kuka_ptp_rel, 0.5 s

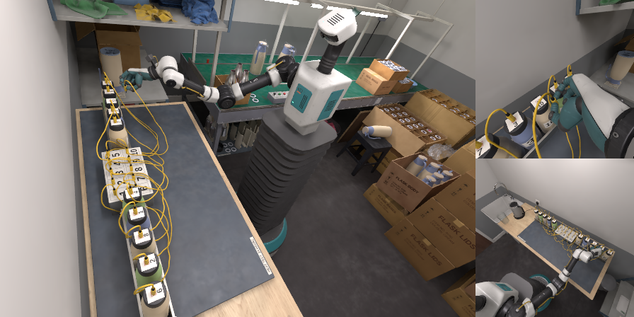R joints 47 22 70 -4 -61 75, 695 -472 244, 68 18 -71, 34 -93 9, 0, tips 17 37 106, 20 59 108, 7 45 62, -10 43 56, -22 41 51. Torso joints 427. Base. Camera 963 549 870, -54 -49 -68, -79 57 21

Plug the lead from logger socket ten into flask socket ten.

PTP_REL {A1 10.14, A2 -3.82, A3 -21.43, A4 -6.53, A5 14.81, A6 11.82}
